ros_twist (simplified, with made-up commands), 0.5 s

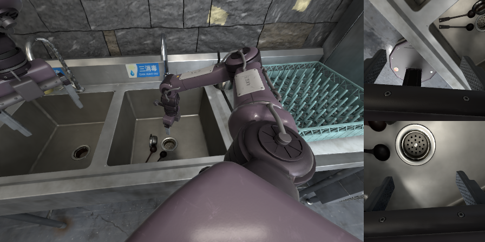R 478 -441 182, 6 -4 -100, 29 -96 6, 92. L 509 -60 552, 0 0 -100, 0 -100 0, 110. Camera 105 -65 812, 42 -52 -75, -78 -63 0

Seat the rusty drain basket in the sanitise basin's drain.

right_twist: {linear: {x: 0.124, y: 0.089, z: -0.067}, angular: {x: 0.03, y: 0.11, z: 0.69}}
right_gripper: {position: 0.092}
left_twist: {linear: {x: 0.000, y: 0.000, z: -0.001}, angular: {x: 0.00, y: 0.00, z: 0.00}}
left_gripper: {position: 0.110}
